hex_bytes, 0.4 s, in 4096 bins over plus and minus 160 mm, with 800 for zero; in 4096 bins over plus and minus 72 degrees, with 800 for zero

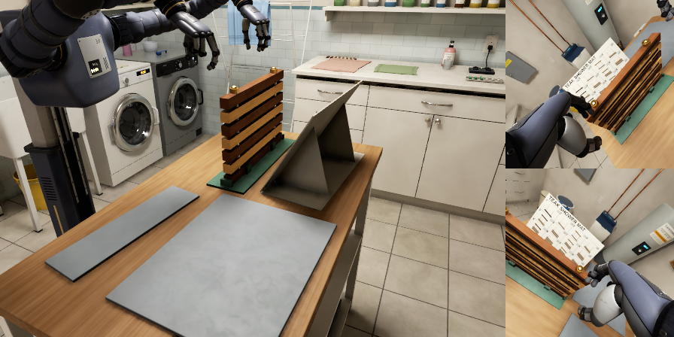R -144 194 1011, 0 100 0, 92 0 -40, 44, tips 14 17 124, 24 76 125, 6 76 125, -10 41 66, -22 39 59. L 4 194 1310, 1 100 0, -73 1 69, 43, tips 15 -18 124, 23 -76 125, 6 -77 125, -10 -40 66, -21 -39 59. Base. Camera 550, -1 46 89, 100 1 0

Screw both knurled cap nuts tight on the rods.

7896167B17FB8006D58A58008008008008008008008008008008008008008008008019F67BC8037FC7D18C0800800800800800800800800800800800800800800800800800800
